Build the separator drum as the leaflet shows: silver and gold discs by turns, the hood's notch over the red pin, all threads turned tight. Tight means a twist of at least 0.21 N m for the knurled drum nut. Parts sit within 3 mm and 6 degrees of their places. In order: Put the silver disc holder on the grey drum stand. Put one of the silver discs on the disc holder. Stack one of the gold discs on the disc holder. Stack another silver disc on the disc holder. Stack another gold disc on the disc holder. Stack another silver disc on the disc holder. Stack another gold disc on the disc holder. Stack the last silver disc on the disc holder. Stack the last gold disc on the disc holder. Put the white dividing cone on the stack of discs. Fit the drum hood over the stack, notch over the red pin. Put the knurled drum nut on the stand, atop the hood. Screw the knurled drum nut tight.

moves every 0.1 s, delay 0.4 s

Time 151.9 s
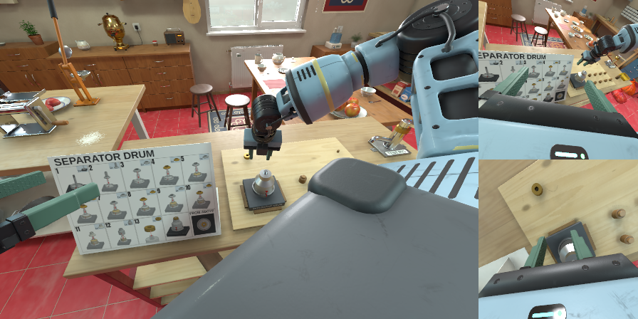C543 R517609368502596526600500494048e580515334 L435550292533537587595488470110e371559190 E462544

R491510540492491499500
R492508535494493499500
R494504526496495499500
R497502517498495499500
R499501509500478500500
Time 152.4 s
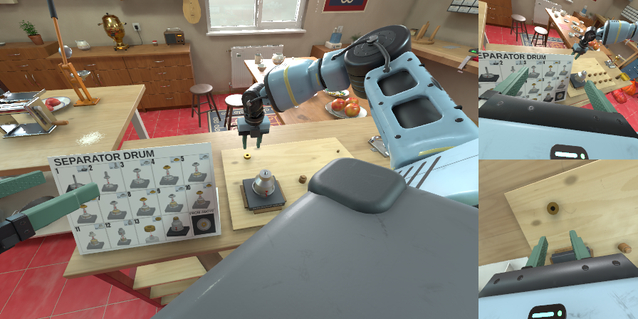C543 R511617393499600504599500516044e562528343 L435550292533537587595488470110e371559190 E462544

R500501503501457500500e503507501
R501500500501447500500
R501500500501445499500
R500499501501444499500
R499500500500444499500
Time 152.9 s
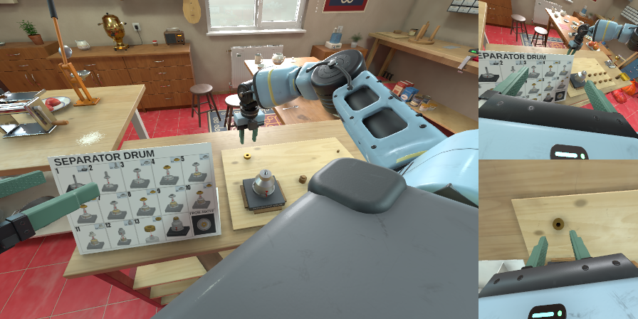C543 R509619401500600500587501550044e554536344 L435550292533537587594488469110e371559190 E462544

R500500500500444500500e504507501
R500500500500446500500
R501501500500464500500
hold
R500500500500498500500
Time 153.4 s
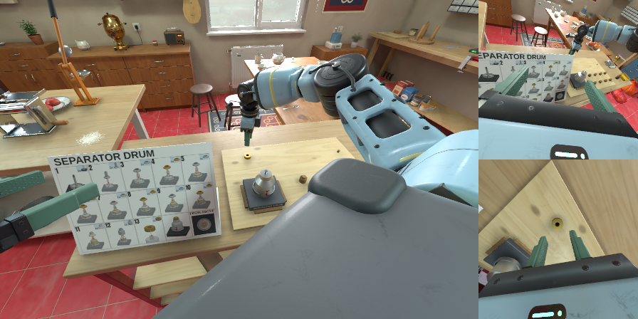C543 R510618401500600500502500600044e555537344 L435549292533537587594488469110e371558190 E462544

hold
R500501500 L500501500
R500509499499500499500e494498502 L499508501499500499500e498506501
R501520498e489498504 L499518502e496516504
R501526499e489500506 L499524501e495525507
R499519501e493500505 L500519500e494525508
